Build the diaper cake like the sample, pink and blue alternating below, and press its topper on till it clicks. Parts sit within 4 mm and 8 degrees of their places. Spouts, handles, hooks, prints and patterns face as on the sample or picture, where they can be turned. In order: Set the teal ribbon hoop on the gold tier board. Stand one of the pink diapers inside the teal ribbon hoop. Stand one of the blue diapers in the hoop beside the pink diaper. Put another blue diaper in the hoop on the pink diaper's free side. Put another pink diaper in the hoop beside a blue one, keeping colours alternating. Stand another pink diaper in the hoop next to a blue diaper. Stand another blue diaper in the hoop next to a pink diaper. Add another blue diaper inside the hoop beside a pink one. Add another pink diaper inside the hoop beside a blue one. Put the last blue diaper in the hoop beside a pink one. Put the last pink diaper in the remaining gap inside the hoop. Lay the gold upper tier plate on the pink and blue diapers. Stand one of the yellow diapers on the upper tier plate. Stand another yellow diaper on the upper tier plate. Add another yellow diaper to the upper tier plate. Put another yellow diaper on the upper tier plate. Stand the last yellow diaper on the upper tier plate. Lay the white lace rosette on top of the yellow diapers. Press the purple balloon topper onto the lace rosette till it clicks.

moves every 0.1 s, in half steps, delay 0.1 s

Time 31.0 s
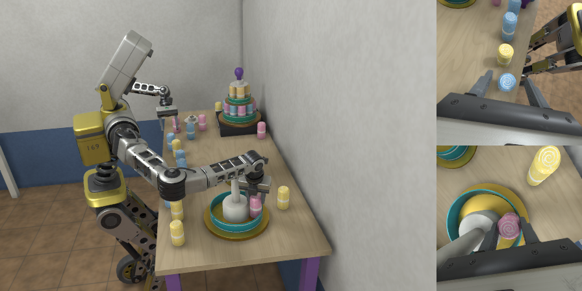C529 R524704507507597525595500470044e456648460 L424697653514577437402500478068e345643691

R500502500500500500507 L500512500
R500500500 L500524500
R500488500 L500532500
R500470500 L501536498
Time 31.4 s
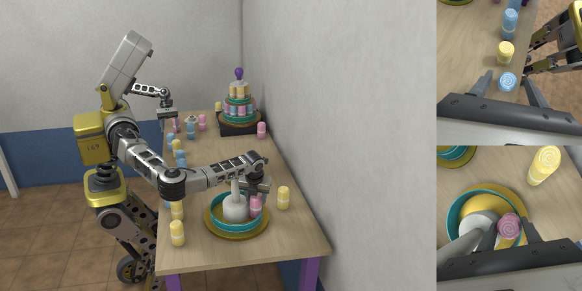C529 R524704507507597525595501470051e456648460 L424700653514577437402500478068e345643691

R500454500 L500532500
R498442499 L500526500
R490434490 L500518500
R481432477 L500514500500500500473
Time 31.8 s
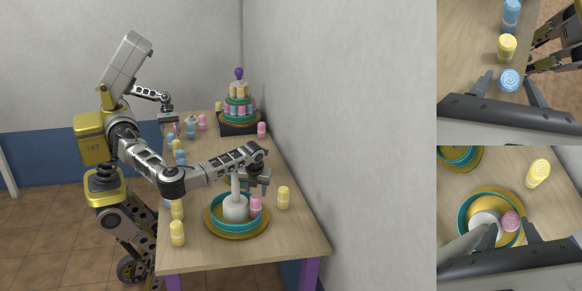C529 R524693506507597525595500470051e456646460 L424707652514577437402500478068e347644691

R467448461
R454470447 L500500500
R448494438 L500484500
R448514438500500500500 L503464499
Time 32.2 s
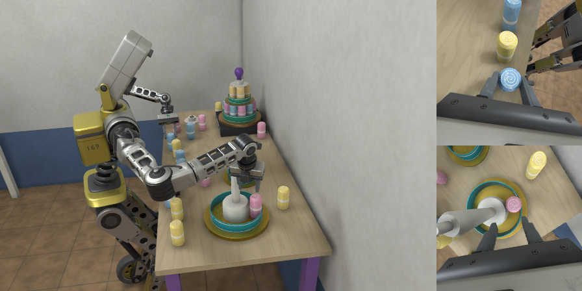C529 R516683497508597525595500470051e449643454 L424708653514577437402500478044e347644692

R461528455 L511442497500500500497
R476532473 L523426492
R489528487 L539418488
R496520495e498500496 L548418484e545484510
